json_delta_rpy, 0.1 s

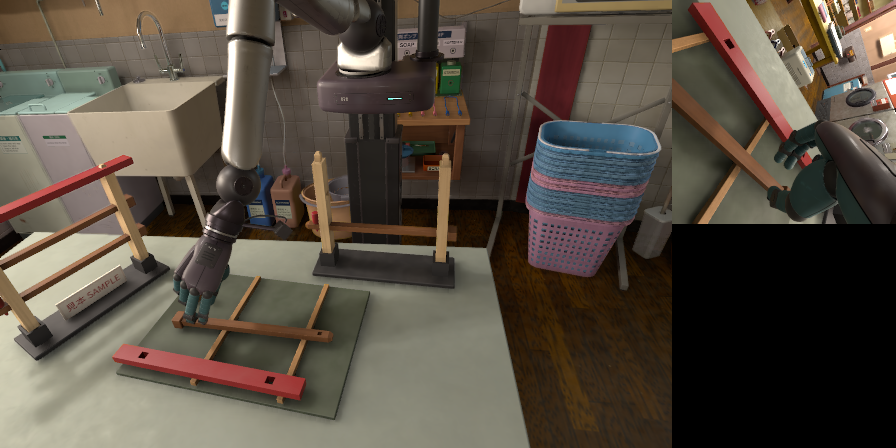R 644 -215 64, 0 -37 -93, 100 0 0, 28, tips 15 25 124, 24 68 126, 6 68 125, -10 40 66, -21 39 60. Base. Camera 1118 176 590, -81 -22 -55, -21 97 -8

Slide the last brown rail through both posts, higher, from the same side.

{"arm": {"position": {"x": 0.7, "y": -2.2, "z": -6.9}}}
